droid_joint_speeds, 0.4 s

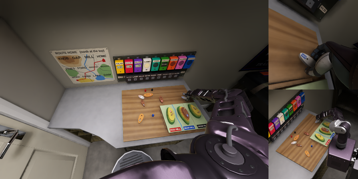R joints 59 66 -118 50 63 -10 72, 421 -602 25, 0 0 -100, 73 -68 0, 38, tips 13 14 104, 18 65 105, 3 65 105, -11 65 102, -23 67 92. Torso joints 787. Base. Head -17 50. Camera 124 -27 684, 62 -19 -77, -29 -96 0

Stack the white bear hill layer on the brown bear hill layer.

[0.00, -0.02, -0.03, -0.03, 0.07, 0.02, -0.04, 0.67, 0.000, 0.015, 0.000, 0.000, -0.017, 0.000, 0.000, -0.018, 0.000, 0.000, -0.023, 0.000, 0.000, -0.022, 0.000, 0.000, 0.000, 0.000, 0.000, 0.00, 0.00]
